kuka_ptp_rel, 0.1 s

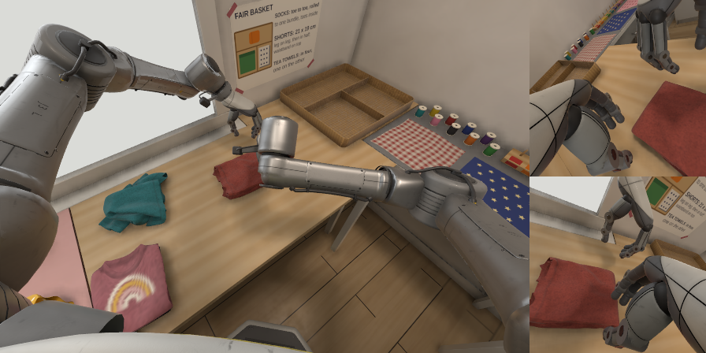R joints 58 22 -72 108 27 -87 82, 587 86 957, -4 5 -100, 98 19 -3, 42, tips 14 22 134, 25 80 136, 7 80 136, -11 80 132. L joints 84 42 -121 55 -9 48 89, 733 172 947, -6 2 -100, -19 98 3, 42, tips 14 -22 134, 25 -80 135, 6 -80 135, -11 -80 131. Torso joints 799. Base. Head 9 52. Camera 132 13 1491, 61 9 -79, 15 -99 0

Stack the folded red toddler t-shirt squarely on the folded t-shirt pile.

R: PTP_REL {A1 -0.21, A2 -0.41, A3 0.30, A4 -0.93, A5 -0.20, A6 -1.46, A7 2.13}
L: PTP_REL {A1 0.02, A2 -0.52, A3 -0.22, A4 -0.10, A5 0.04, A6 -0.59, A7 0.85}
